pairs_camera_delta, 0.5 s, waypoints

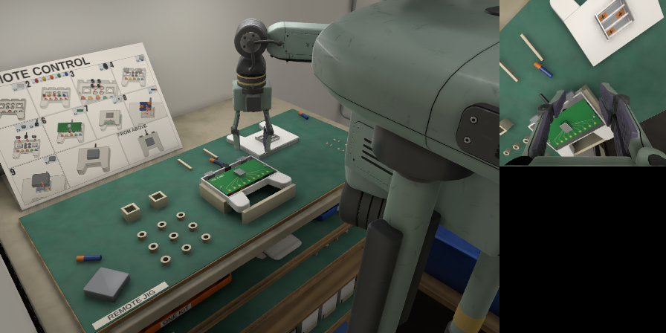R 5 -58 960, 1 85 53, 100 -6 7, 58. Base. Camera 551, -1 -85 -53

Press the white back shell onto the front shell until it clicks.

position x=+35 y=-42 z=+103 rotation rx=+0.8 ry=+39.3 rz=+24.1 grip=-1 | base forward=+0 left=+0 turn_left=+0.0
